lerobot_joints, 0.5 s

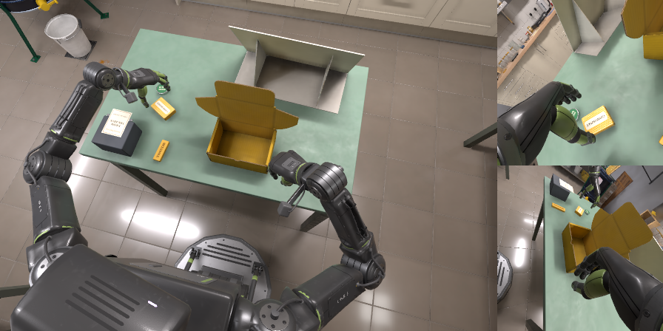R joints 43 43 -18 125 78 -99 0, 399 -177 163, 0 0 -100, 57 82 0, 10, tips 15 34 125, 21 59 125, 4 59 126, -13 60 121, -27 62 109. L joints 68 47 -53 71 77 -67 -14, 621 309 101, 0 0 -100, -87 50 0, 81, tips 15 1 125, 21 -94 126, 4 -95 125, -12 -96 122, -27 -96 106. Torso joints 354. Base. Camera 165 -174 909, 32 12 -94, 24 -97 -4
{"right_j1.pos": 43.2, "right_j2.pos": 43.1, "right_j3.pos": -17.8, "right_j4.pos": 124.9, "right_j5.pos": 77.7, "right_j6.pos": -98.6, "right_j7.pos": -0.3, "right_grip.pos": 11, "right_thumb_x.pos": 15.2, "right_thumb_y.pos": 34.0, "right_thumb_z.pos": 124.7, "right_index_x.pos": 20.9, "right_index_y.pos": 59.1, "right_index_z.pos": 125.2, "right_middle_x.pos": 4.1, "right_middle_y.pos": 59.2, "right_middle_z.pos": 125.6, "right_ring_x.pos": -12.7, "right_ring_y.pos": 59.7, "right_ring_z.pos": 121.3, "right_little_x.pos": -27.2, "right_little_y.pos": 61.6, "right_little_z.pos": 109.3, "left_j1.pos": 67.8, "left_j2.pos": 46.8, "left_j3.pos": -53.3, "left_j4.pos": 71.1, "left_j5.pos": 77.1, "left_j6.pos": -67.1, "left_j7.pos": -13.8, "left_grip.pos": 85, "left_thumb_x.pos": 15.0, "left_thumb_y.pos": 1.5, "left_thumb_z.pos": 124.6, "left_index_x.pos": 20.9, "left_index_y.pos": -94.3, "left_index_z.pos": 125.5, "left_middle_x.pos": 4.0, "left_middle_y.pos": -95.0, "left_middle_z.pos": 125.5, "left_ring_x.pos": -12.5, "left_ring_y.pos": -95.5, "left_ring_z.pos": 121.8, "left_little_x.pos": -27.3, "left_little_y.pos": -96.1, "left_little_z.pos": 106.3, "t1.pos": 353.9, "forward.pos": 0.0, "left.pos": 0.0, "turn_left.pos": 0.0}

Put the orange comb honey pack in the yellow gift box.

{"right_j1.pos": 43.2, "right_j2.pos": 43.1, "right_j3.pos": -17.8, "right_j4.pos": 124.9, "right_j5.pos": 77.7, "right_j6.pos": -98.5, "right_j7.pos": -0.3, "right_grip.pos": 11, "right_thumb_x.pos": 15.3, "right_thumb_y.pos": 34.0, "right_thumb_z.pos": 124.7, "right_index_x.pos": 20.9, "right_index_y.pos": 59.2, "right_index_z.pos": 125.2, "right_middle_x.pos": 4.1, "right_middle_y.pos": 59.3, "right_middle_z.pos": 126.2, "right_ring_x.pos": -12.7, "right_ring_y.pos": 59.7, "right_ring_z.pos": 121.4, "right_little_x.pos": -27.2, "right_little_y.pos": 61.5, "right_little_z.pos": 109.3, "left_j1.pos": 60.0, "left_j2.pos": 45.4, "left_j3.pos": -53.2, "left_j4.pos": 67.5, "left_j5.pos": 76.2, "left_j6.pos": -59.1, "left_j7.pos": -18.2, "left_grip.pos": 76, "left_thumb_x.pos": 15.0, "left_thumb_y.pos": -2.5, "left_thumb_z.pos": 125.1, "left_index_x.pos": 20.9, "left_index_y.pos": -90.3, "left_index_z.pos": 125.5, "left_middle_x.pos": 4.0, "left_middle_y.pos": -90.5, "left_middle_z.pos": 125.5, "left_ring_x.pos": -12.5, "left_ring_y.pos": -90.9, "left_ring_z.pos": 121.8, "left_little_x.pos": -27.3, "left_little_y.pos": -92.1, "left_little_z.pos": 108.3, "t1.pos": 353.9, "forward.pos": -0.1, "left.pos": -0.1, "turn_left.pos": 0.0}
